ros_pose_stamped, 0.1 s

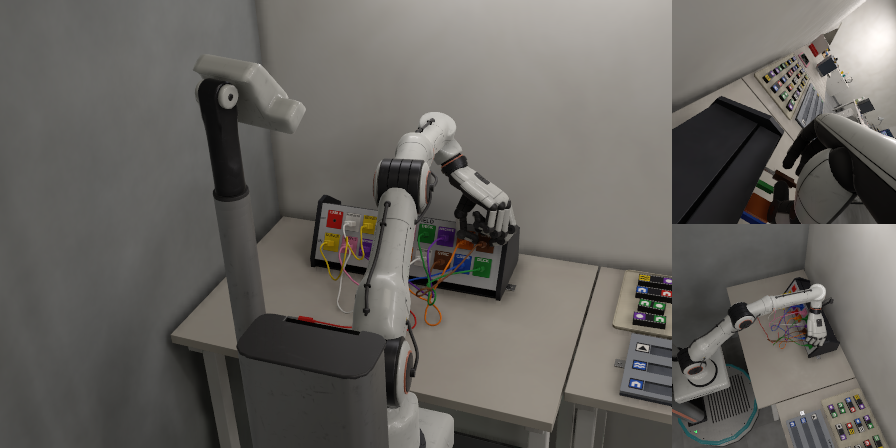R 702 -35 134, -29 1 -96, 0 -100 -1, 10, tips 24 44 155, 25 89 157, 9 61 105, -14 58 93, -31 56 83. Base. Camera -960 -418 1178, 79 36 -50, 38 -92 -7
pose: {position: {x: 0.7017, y: -0.0353, z: 0.1338}, orientation: {x: -0.989, y: 0.001, z: 0.147, w: 0.006}}
gripper: {position: 0.0100}
thumb: {thumb_x: 0.0243, thumb_y: 0.0440, thumb_z: 0.1549}
index: {index_x: 0.0247, index_y: 0.0891, index_z: 0.1570}
middle: {middle_x: 0.0088, middle_y: 0.0615, middle_z: 0.1048}
ring: {ring_x: -0.0140, ring_y: 0.0581, ring_z: 0.0927}
little: {little_x: -0.0305, little_y: 0.0565, little_z: 0.0832}
base: {forward: 0.0000, left: 0.0000, turn_left: 0.000}

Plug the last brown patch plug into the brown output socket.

pose: {position: {x: 0.7006, y: -0.0353, z: 0.1349}, orientation: {x: -0.989, y: 0.001, z: 0.147, w: 0.006}}
gripper: {position: 0.0093}
thumb: {thumb_x: 0.0244, thumb_y: 0.0441, thumb_z: 0.1549}
index: {index_x: 0.0247, index_y: 0.0884, index_z: 0.1569}
middle: {middle_x: 0.0087, middle_y: 0.0619, middle_z: 0.1047}
ring: {ring_x: -0.0141, ring_y: 0.0573, ring_z: 0.0935}
little: {little_x: -0.0304, little_y: 0.0554, little_z: 0.0846}
